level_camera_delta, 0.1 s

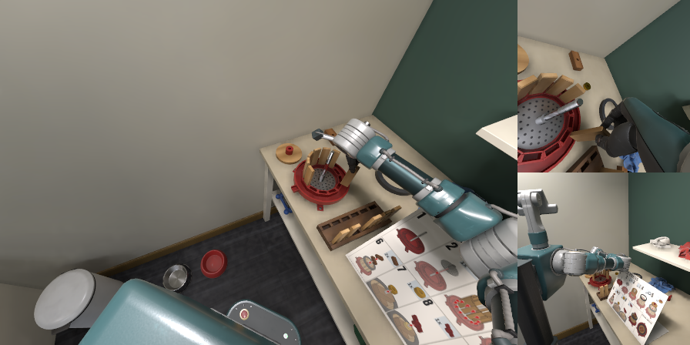R 315 521 412, 21 97 -15, 61 -1 80, 0, tips 15 38 124, 16 58 125, 7 45 63, -10 43 56, -22 42 51. Base. Camera 692, 0 80 60, 100 0 0

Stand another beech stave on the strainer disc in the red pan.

R501499524501517499500t501514495i502487495r500500500l500500500 B500500500
